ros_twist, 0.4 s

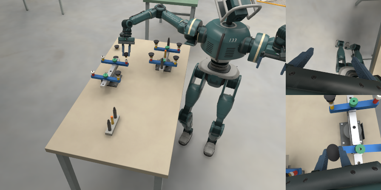R 320 -589 173, 46 20 -87, 40 -92 0, 30. L 289 300 344, 0 0 -100, 0 -100 0, 110. Base. Camera 1501 198 1065, -65 -36 -67, -49 87 1

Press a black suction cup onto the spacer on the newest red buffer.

right_twist: {linear: {x: 0.009, y: 0.005, z: -0.028}, angular: {x: -0.01, y: -0.01, z: 0.00}}
right_gripper: {position: 0.022}
left_twist: {linear: {x: 0.000, y: 0.000, z: 0.000}, angular: {x: 0.00, y: 0.00, z: 0.00}}
left_gripper: {position: 0.110}
cmd_vel: {linear: {x: 0.000, y: 0.000}, angular: {z: 0.000}}
